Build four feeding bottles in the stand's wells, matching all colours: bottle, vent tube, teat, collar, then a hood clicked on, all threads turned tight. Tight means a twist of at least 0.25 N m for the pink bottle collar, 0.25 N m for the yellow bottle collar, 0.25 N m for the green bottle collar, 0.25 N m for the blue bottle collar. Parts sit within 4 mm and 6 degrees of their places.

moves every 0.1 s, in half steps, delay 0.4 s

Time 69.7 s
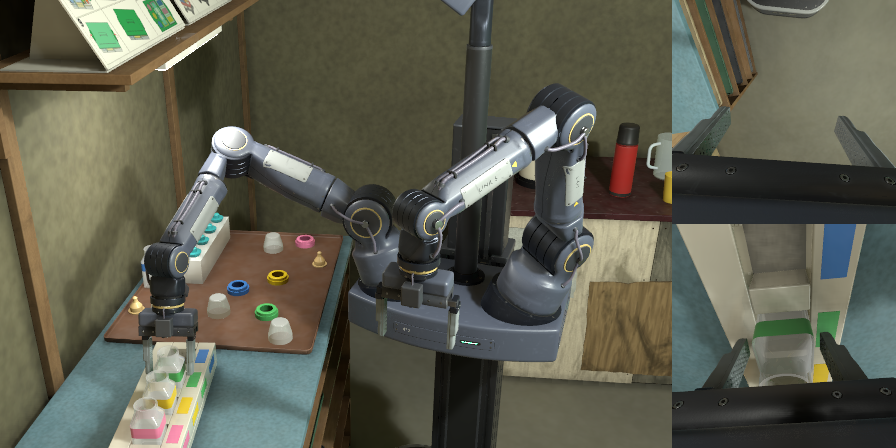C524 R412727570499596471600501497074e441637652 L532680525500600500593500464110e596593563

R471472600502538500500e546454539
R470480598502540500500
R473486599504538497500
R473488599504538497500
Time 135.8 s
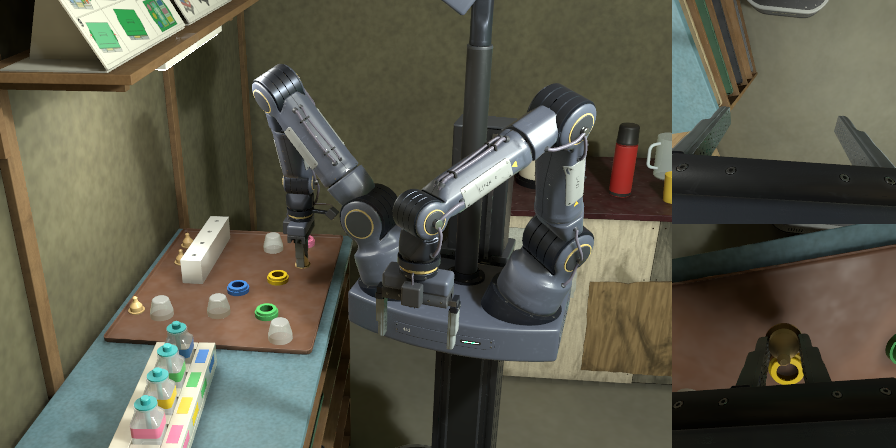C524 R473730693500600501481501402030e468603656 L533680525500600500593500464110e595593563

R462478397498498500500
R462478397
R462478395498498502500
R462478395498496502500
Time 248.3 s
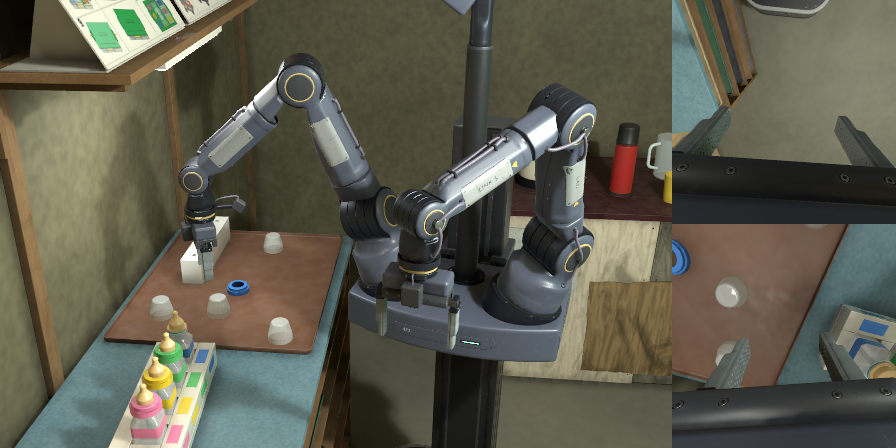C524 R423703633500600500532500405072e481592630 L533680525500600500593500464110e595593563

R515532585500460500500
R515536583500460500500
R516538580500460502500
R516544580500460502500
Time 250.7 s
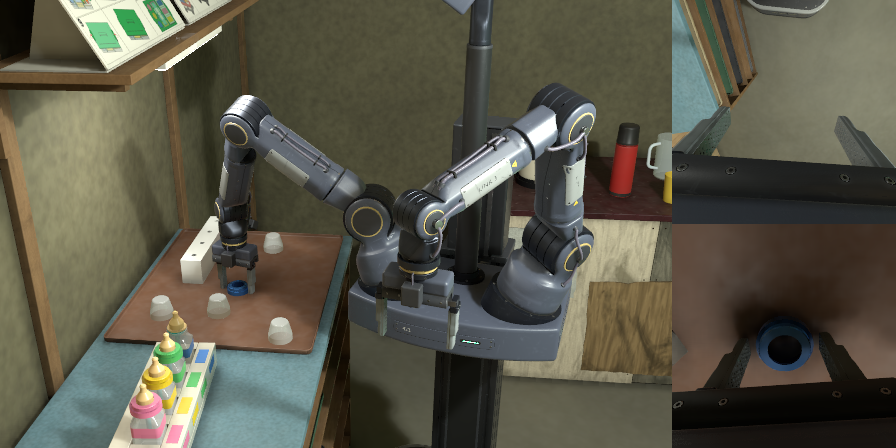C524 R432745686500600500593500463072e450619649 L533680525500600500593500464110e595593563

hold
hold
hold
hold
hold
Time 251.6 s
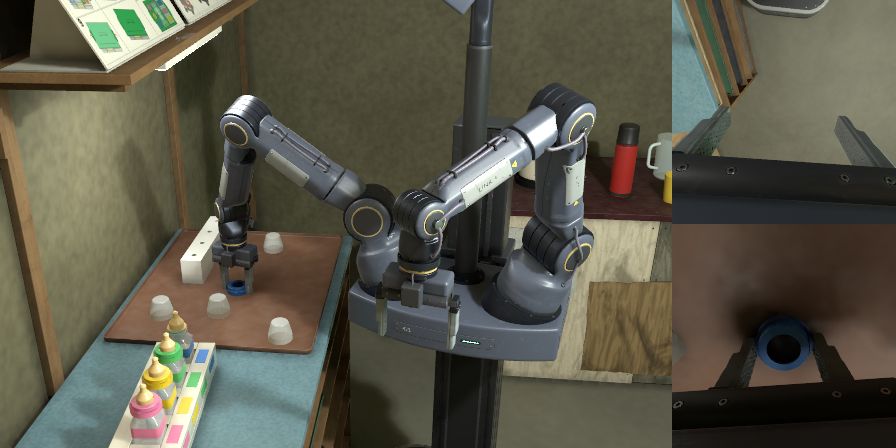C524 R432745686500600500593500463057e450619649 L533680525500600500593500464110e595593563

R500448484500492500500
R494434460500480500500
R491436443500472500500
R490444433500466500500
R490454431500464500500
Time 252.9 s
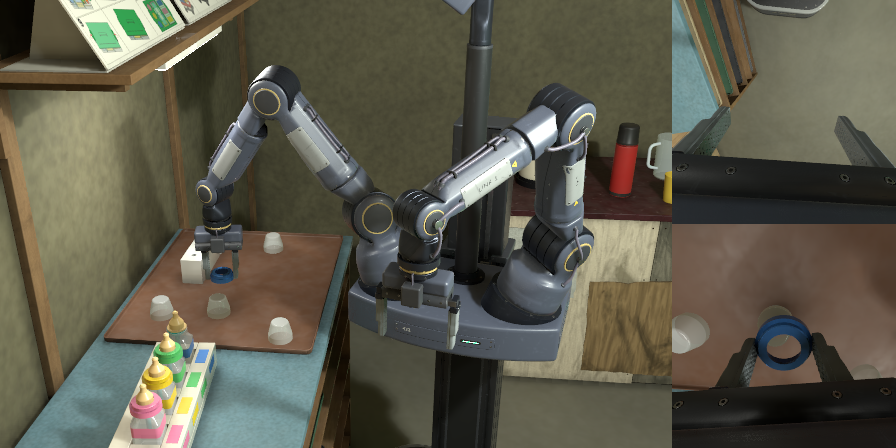C524 R427722660500600500600500506057e468599637 L533680525500600500593500464110e595593563

R486468423498464500500
R489468425500464500500e510494484
R489468425500464500500
R488468423500464500500
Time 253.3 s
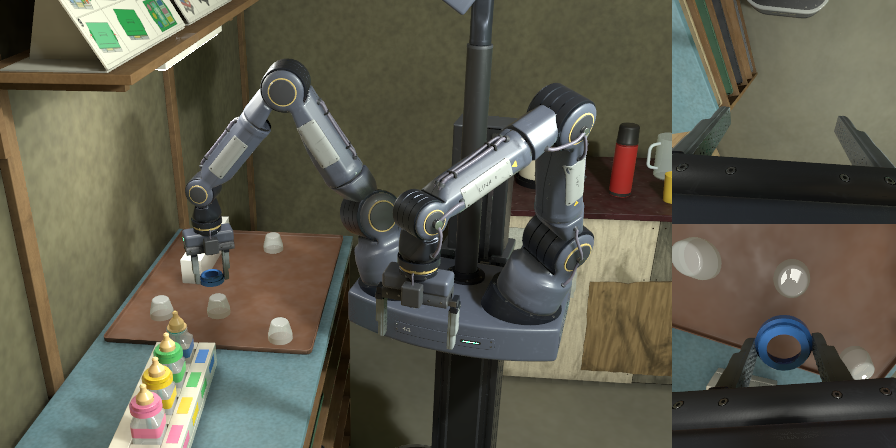C524 R424715644500600501594500533057e474595635 L533680525500600500593500464110e595593563

R486468423498462500500
R487468425498464500500
R489470425500464500500
R488472423500464500500
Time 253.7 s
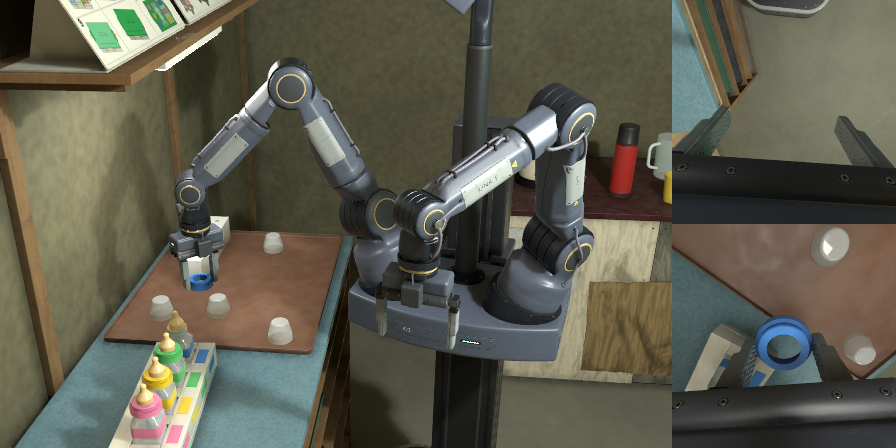C524 R420707625500600500580500560057e476594632 L533680525500600500593500464110e595593563

R488476419500464500500
R487498429498468500500
R492538447498474500500
R496562472500484502500
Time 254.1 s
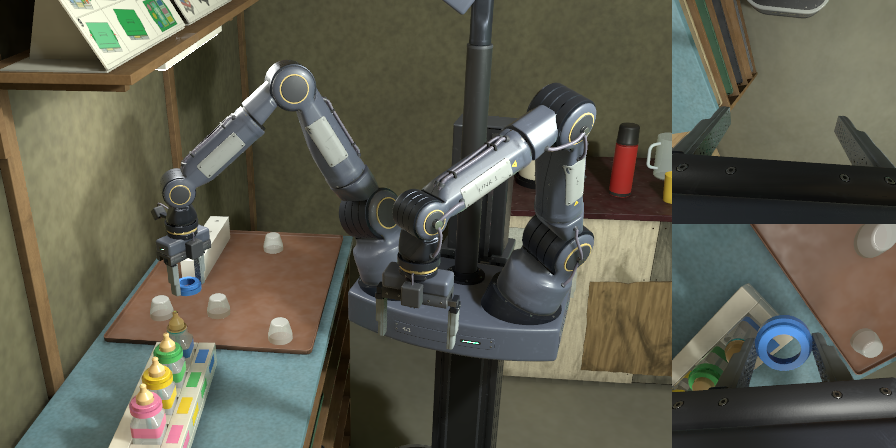C524 R417701608500600500560500580057e476594629 L533680525500600500593500464110e595593563

R500560488
R502540500
R503520504
hold
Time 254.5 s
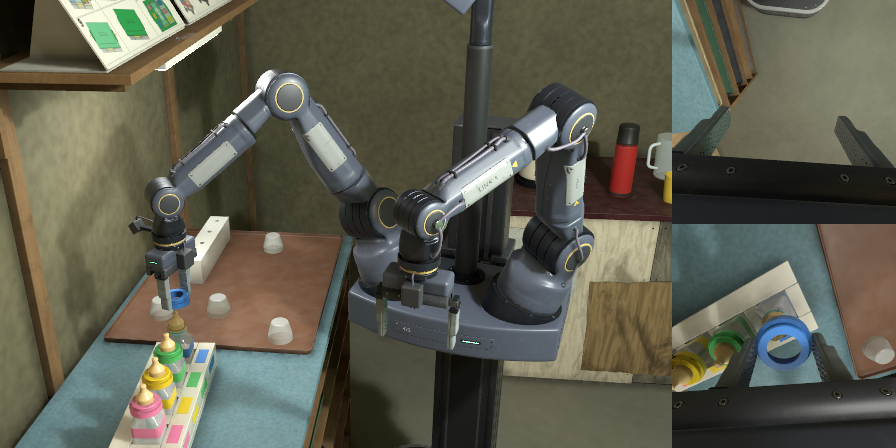C524 R414702593500600500540500592057e471598622 L533680525500600500593500464110e595592563

hold
hold
R504502497
R504506497498500498500
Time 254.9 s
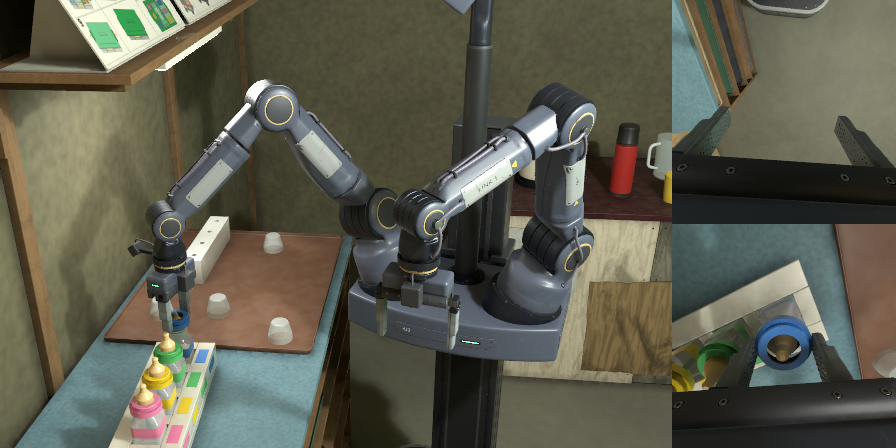C524 R414711592500600500537500593057e467602618 L533680525500600500593500464110e596592563

R502508500
R502508500
R502506500
R502504502
R502504502
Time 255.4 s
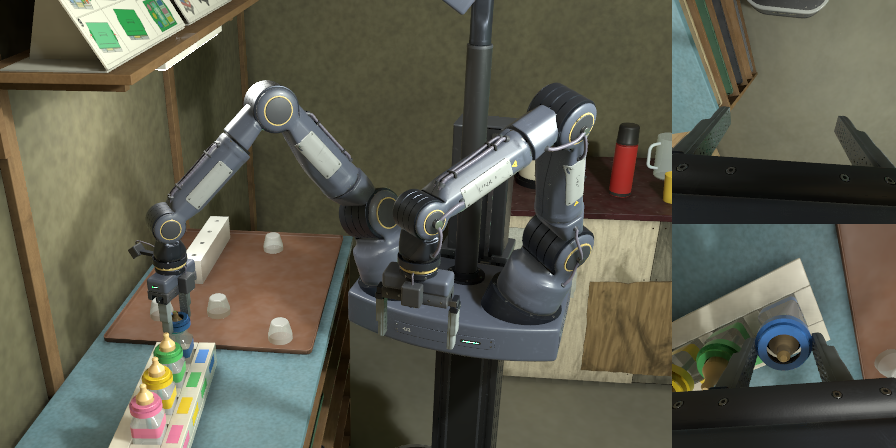C524 R414712591500600500537500593057e467602618 L533680525500600500593500464110e595592563

R504506501
hold
R504504501500500500500
hold
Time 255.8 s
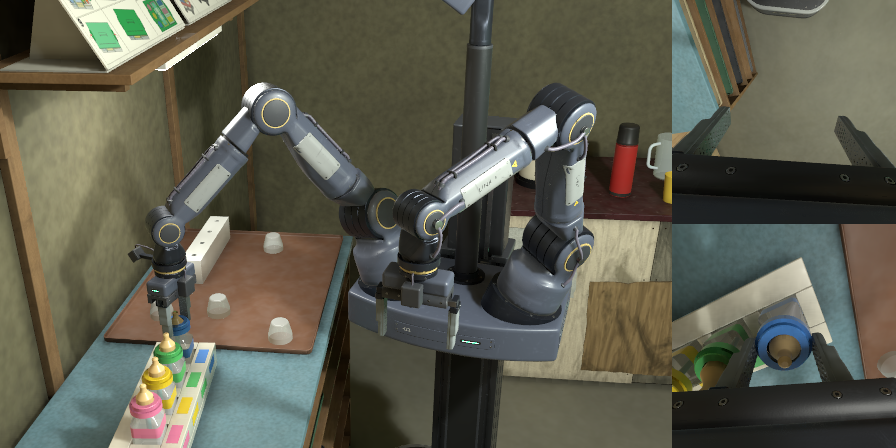C524 R414714591500600499537500593057e466603618 L533680525500600500593500464110e595592563

hold
R502500502
R502496502
R502494502
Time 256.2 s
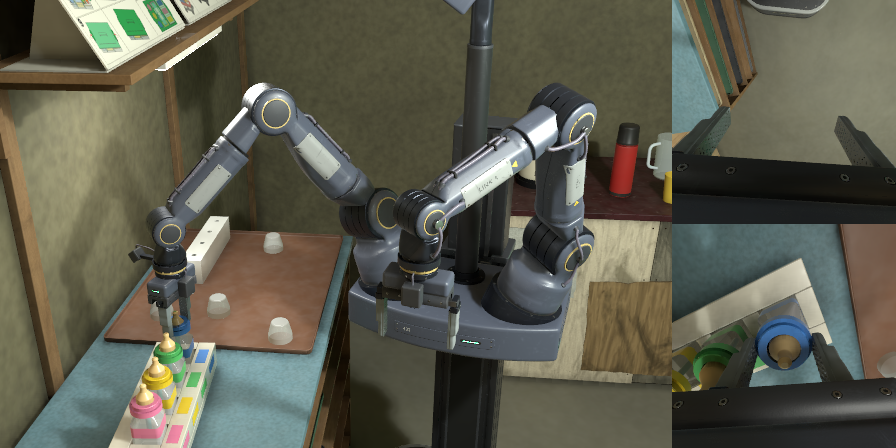C524 R414714591500600500537500593057e466603617 L533680525500600500593500464110e595592563

R504494501
hold
R502496502
R502500502
R502502502
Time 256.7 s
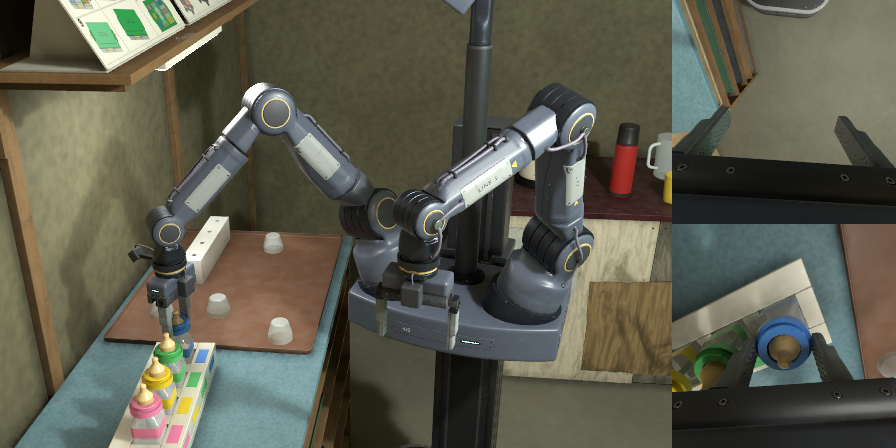C524 R413714591500600500537500593057e466603618 L532680525500600500593500464110e595593563

R502506502
R502504502
R502502502
hold
hold
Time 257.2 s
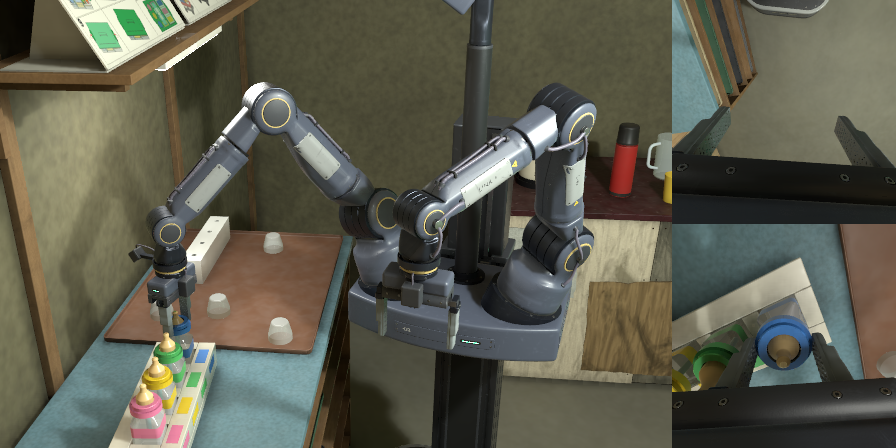C524 R414714591500600500537500593057e466603618 L533680525500600500593500464110e595592563

hold
R502498502500524500500
R502498502500552500500e507502481
R502500502500580500500
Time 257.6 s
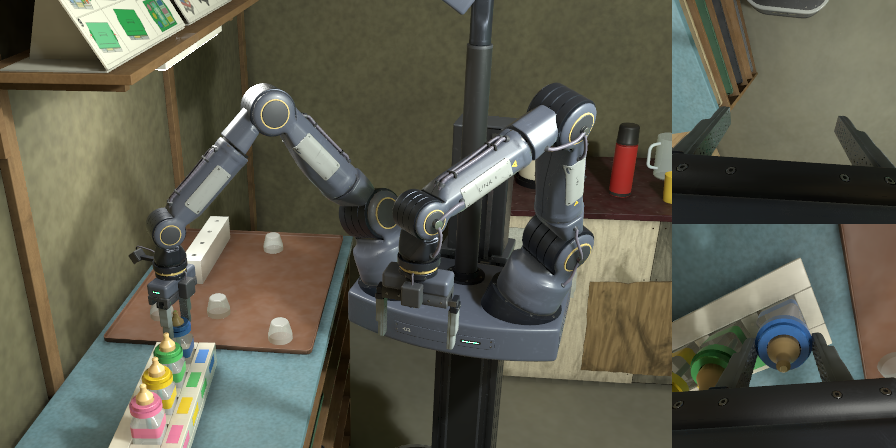C524 R414715591500600500537500593057e465603617 L533680525500600500593500464110e595592563

R502500502502600500500
R502500502502608500500
R502502502502610500500
R505502503502608500500
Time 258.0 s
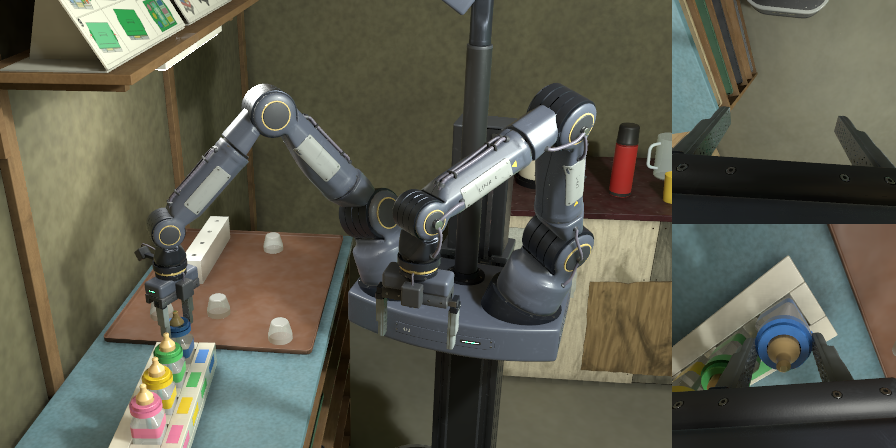C524 R414715591500600499553501585057e466603616 L533680525500600500593500464110e596593563

R505502503500608500500e512506462
R505502503500608498500
R505502503502610498500
R505502503502608498500
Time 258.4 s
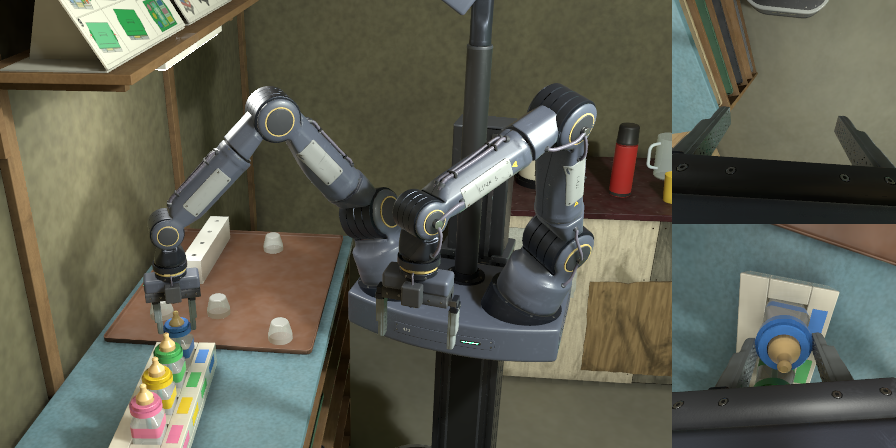C524 R413715591500600499599500513057e468604610 L533680525500600500593500464110e596593563

R505502503502608498500
R504502501502610498500e513516454
R504502501502608498500
R506502501500608500500
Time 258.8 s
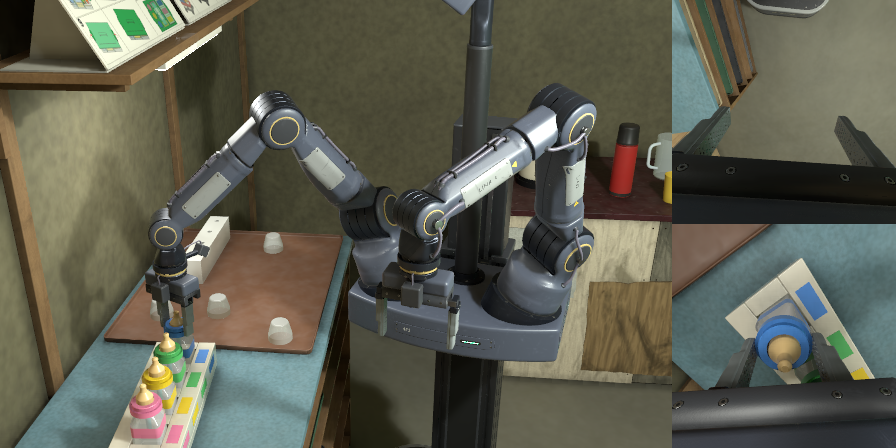C524 R413716591500600499579500438057e471605603 L533680525500600500593500464110e595593563

R506502501500608500500
R504502501500610498500e513526454
R504502501500610498500
R506502501500610498500
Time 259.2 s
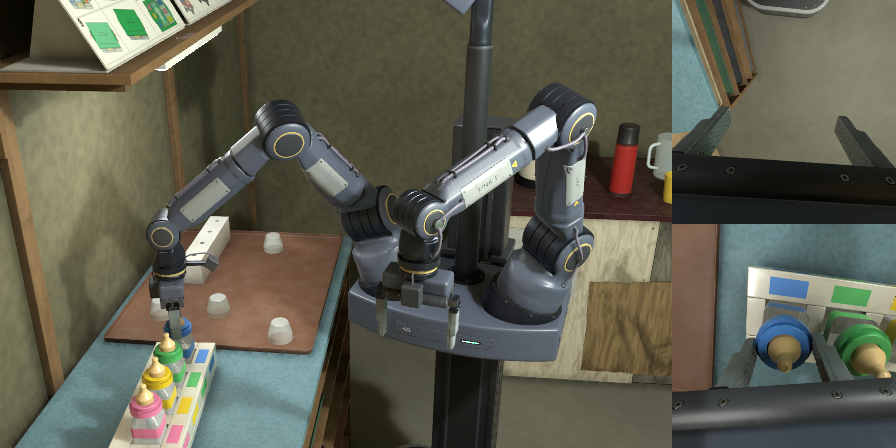C524 R413716591500600500509500400057e474607595 L533680525500600500593500464110e595592563

R506502501500610498500
R504502499500610498500e512534458
R504502499500610498500
R504502499500610500500
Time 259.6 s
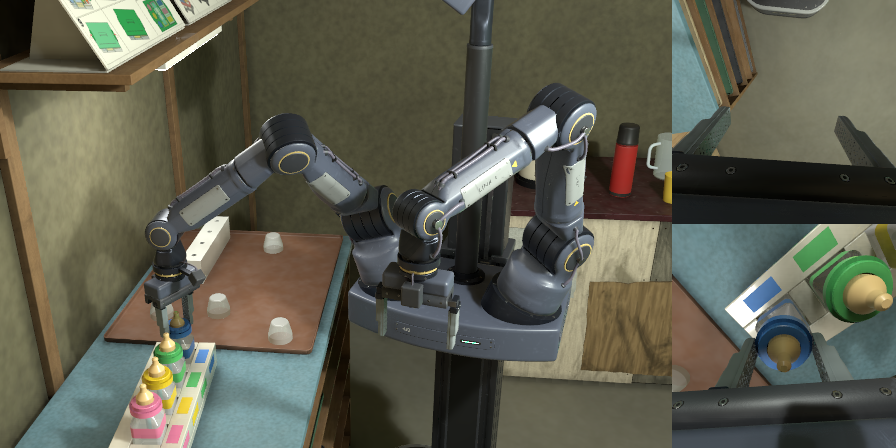C524 R413716592500600500435499424057e477611587 L533680525500600500593500464110e595593563

R504502499500608500500
R504502499500590500500e508532471
R504502499500568500515
R504500499500536500500
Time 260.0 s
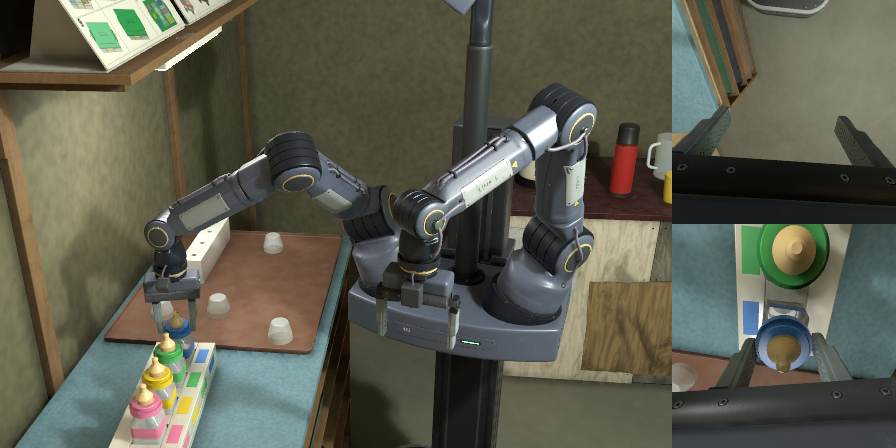C524 R413716592500600500400500495057e480617579 L533680525500600500593500464110e595593563

hold
hold
hold
hold
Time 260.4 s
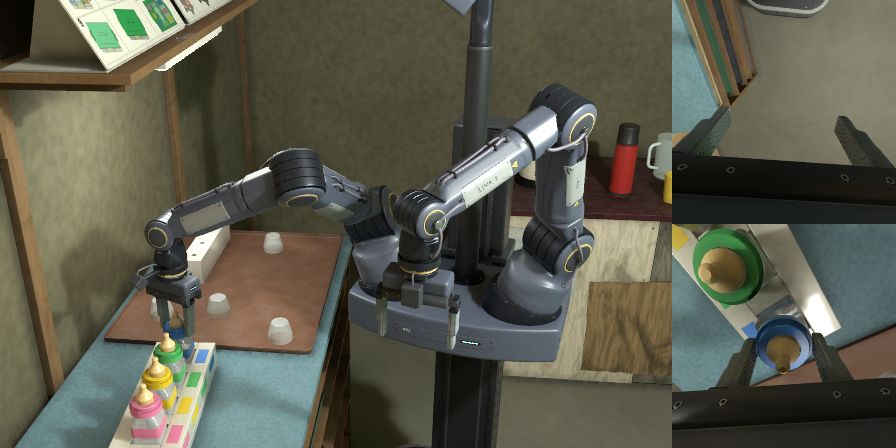C524 R414716591500600500415500552057e482623573 L533680525500600500593500464110e596593563

R500498502500496500500
R500498502500476500500
R502498502500450500500
R502498502500422500500e493480519
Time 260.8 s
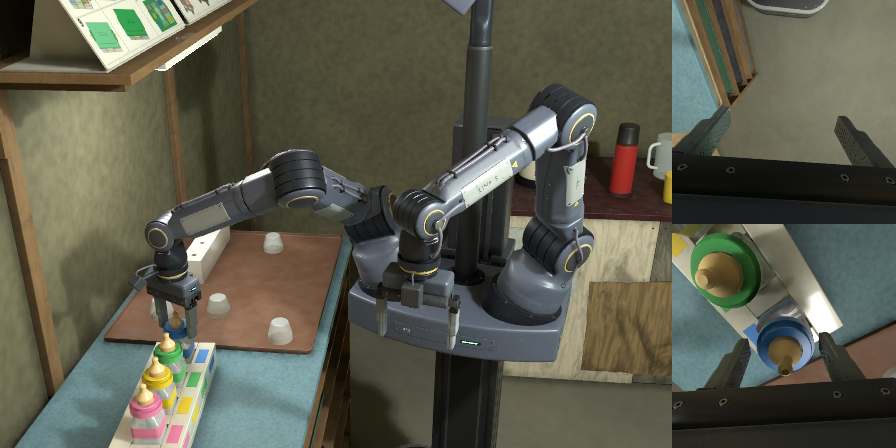C524 R414716591500600500416500554072e482623572 L533680525500600500593500464110e596593563

R502498502500404500500
R502498502500394500500
R504498501500392500500e489474532
R504498501500390500500
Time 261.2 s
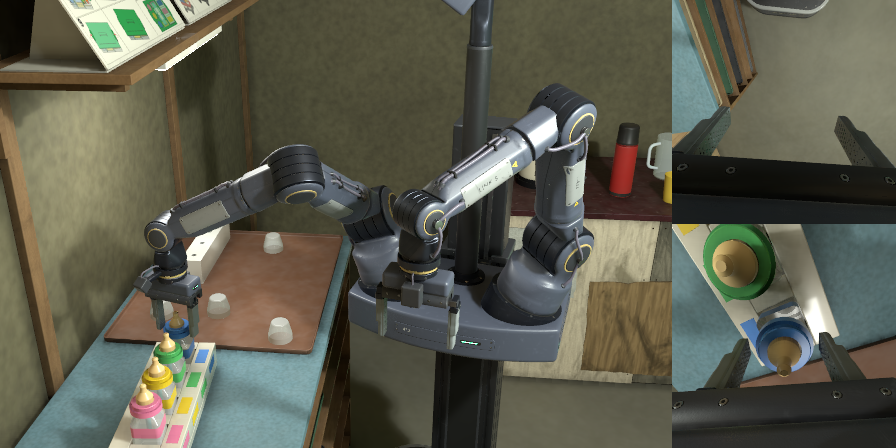C524 R414716591500600500405500531072e481622574 L533680525500600500593500464110e596593563

R502498502500392500500
R500498502498394500500e487478534
R502498500500392500500
R502498502500392500500
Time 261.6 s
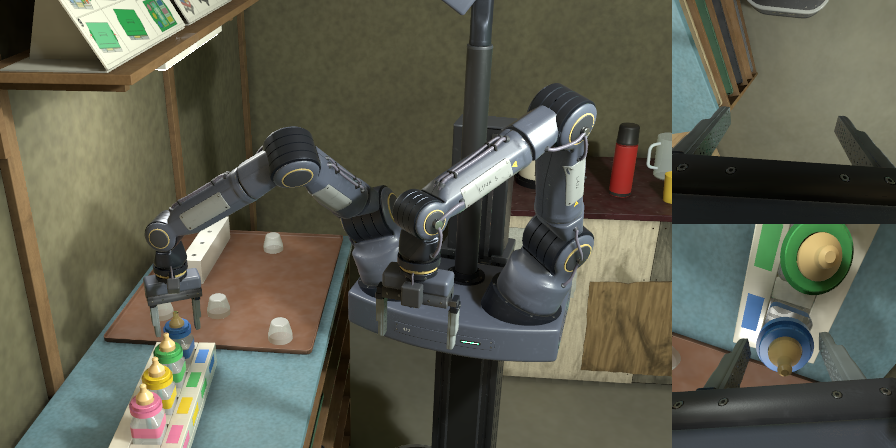C524 R414716591500600500406500465072e479616580 L533680525500600500593500464110e596593563

R502496500500392500500
R502496502500394500500
R504498501500394500500e487486532
R502498502498392500500
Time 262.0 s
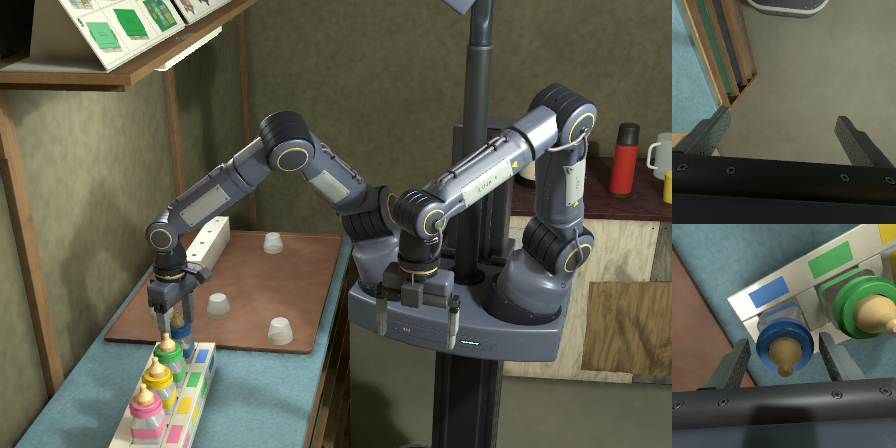C524 R414717591500600500471500404072e476611588 L533680525500600500593500464110e596593563

R502498502498394500500
R502498502500392502500
R504498501500394502500e490496526
R502498500500394500500
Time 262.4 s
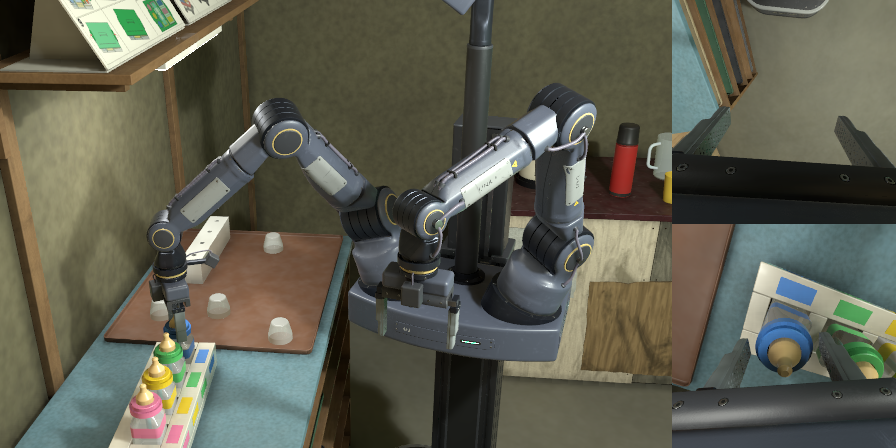C524 R414716591501600500548500412072e473607597 L533680525500600500593500464110e595593563

R502498500500394500500
R502498502500394502500
R502498502500394502500
R502498502500396500500
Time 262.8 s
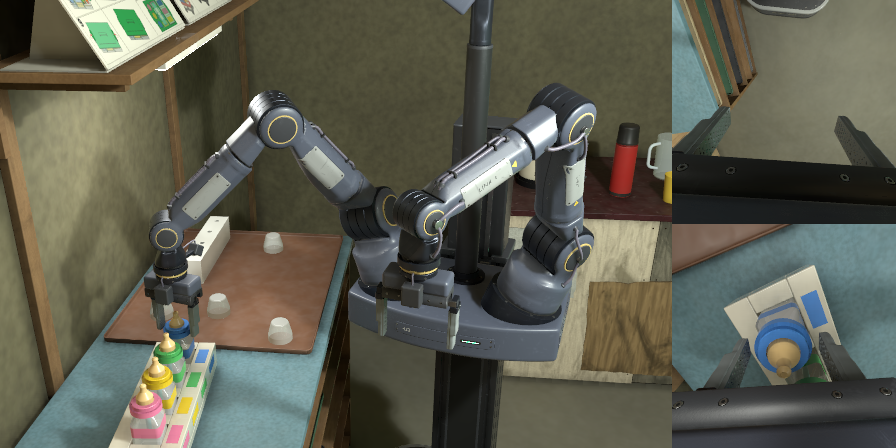C524 R414716591500600500593500464072e470605604 L533680525500600500593500464110e595593563

R502496502500392500500
R504498501500392500500e491502522
R504498499500396500500
R502498500500412500500
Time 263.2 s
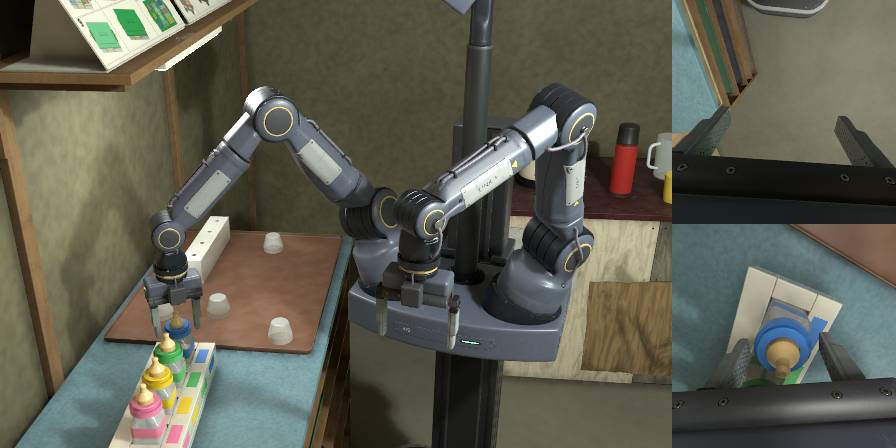C524 R414717591500600500587500550072e467604611 L533680525500600500593500464110e595593563

R500496502498436500500
R502498502498466500500
R504498501500488500500
hold
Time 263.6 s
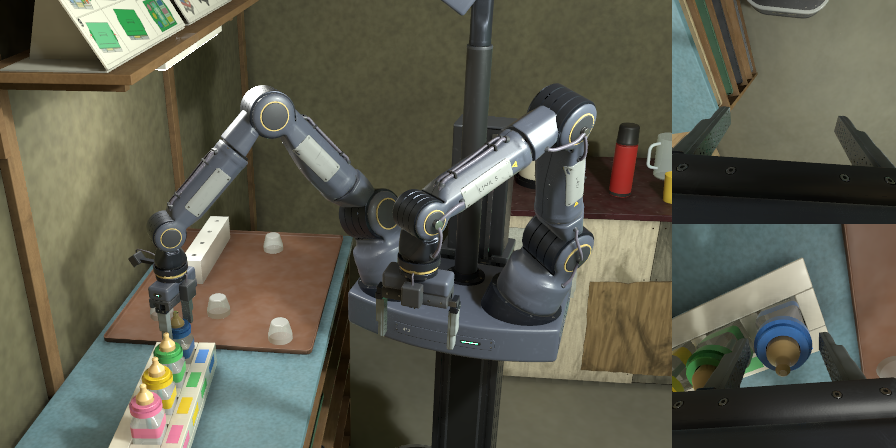C524 R414716591500600500526500596072e465604616 L533680525500600500593500464110e596593563

hold
R502498502500502500474
hold
hold
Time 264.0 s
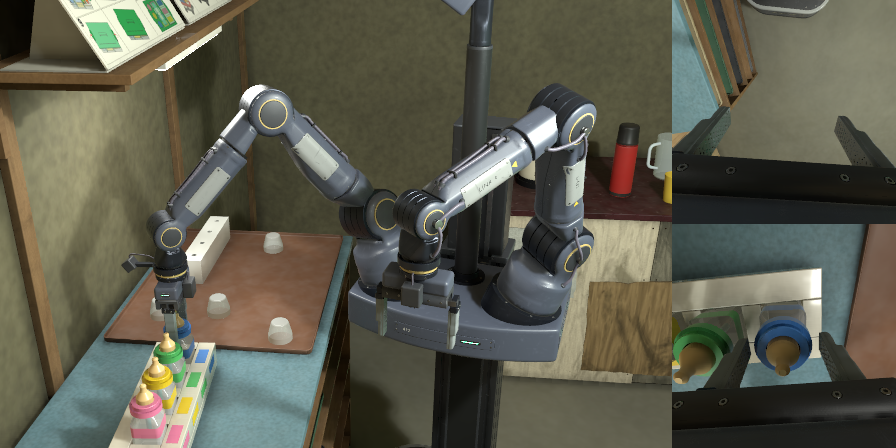C524 R414716591500600500504500600072e464604619 L533680525500600500593500464110e596593563

hold
hold
hold
R502498502500504500500
R502498502500524500500
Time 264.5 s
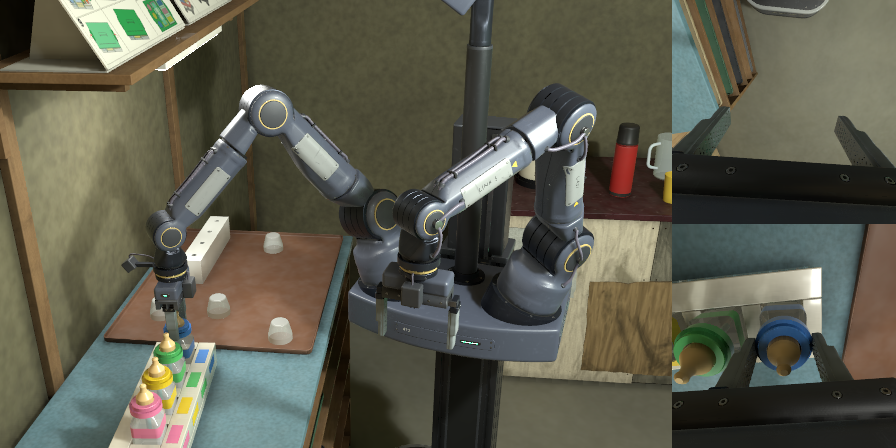C524 R414716591500600500505500600057e464604619 L533680525500600500593500464110e596593563

R502498502500548500500
R502498502500576500500
R502498502500594500500e510500470
R502500502500600500500
R502500502502606500500
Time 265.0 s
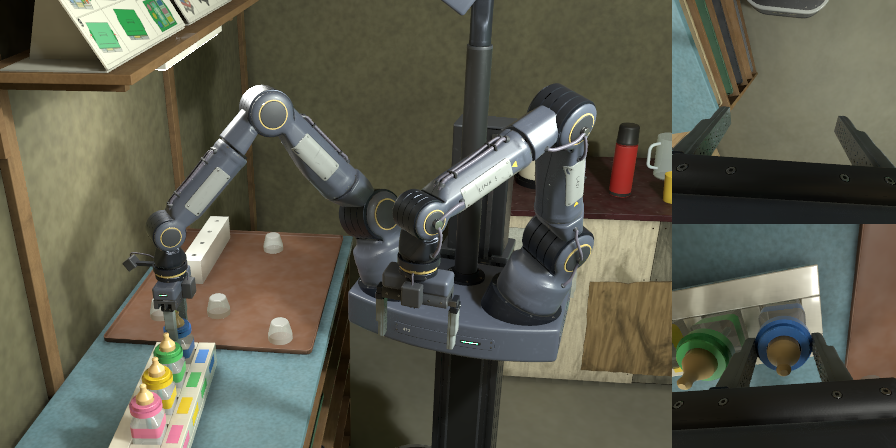C524 R414716591501600500516500599056e464604619 L533680525500600500593500464110e596593563

R502498502502604500500
R502498502502604500500
R503498504502604500500
R503498504502604500500
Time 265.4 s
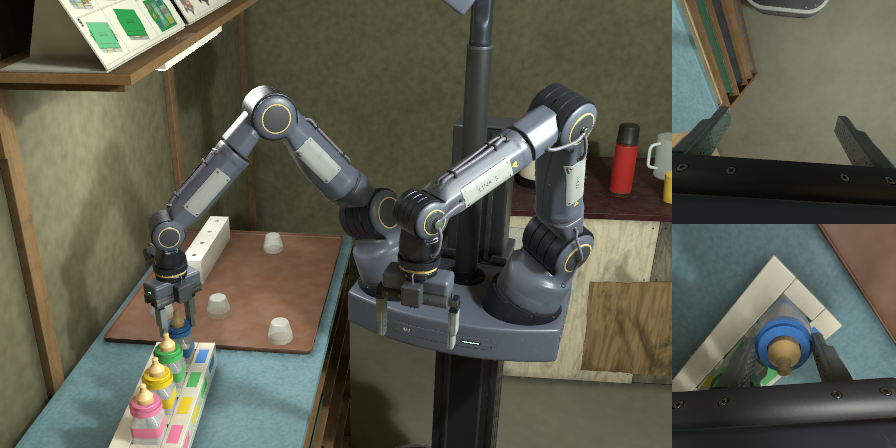C524 R414716591500600499575500566056e466604614 L533680525500600500593500464110e596593563

R503498504502604500500e514506459
R502498502502602500500
R502498502502604500500
R502498502502606500500
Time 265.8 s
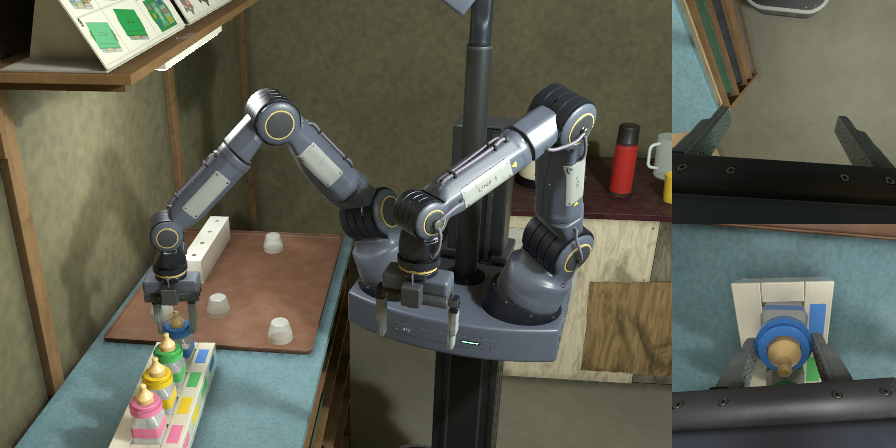C524 R414717591500600499600500493056e469604608 L533680525500600500593500464110e596593563

R504500501500604500500
R504498501500604500500e514516459
R504498501500602498500
R504498501500602498500
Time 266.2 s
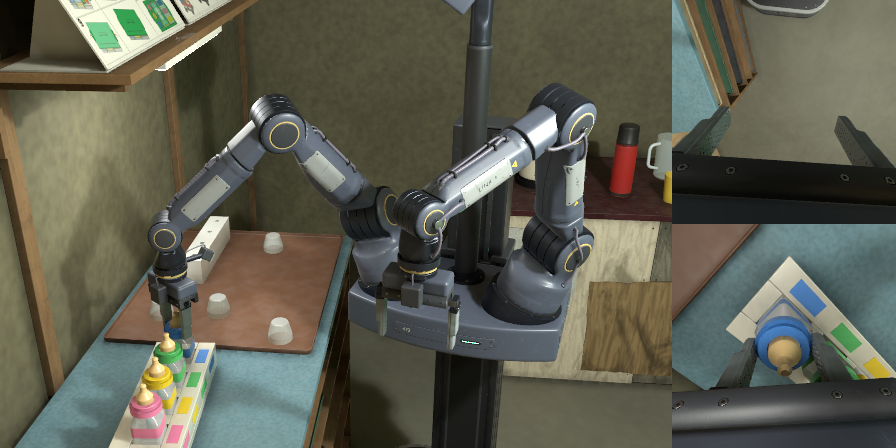C524 R413717591500600499567500425056e471605601 L533680525500600500593500464110e595592563

R504498501500604498500
R504498501500606498500e513526455
R504498501500606498500
R504500499502600498500
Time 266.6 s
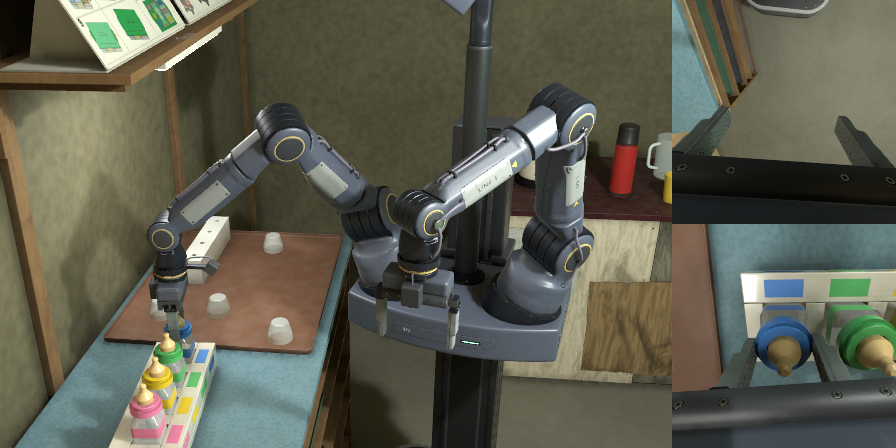C524 R413717591500600499496499400056e474608593 L533680525500600500593500464110e595593563

R504500501502586498500
R504498501500566500500
R504498501500546500500
R504498501500534498500
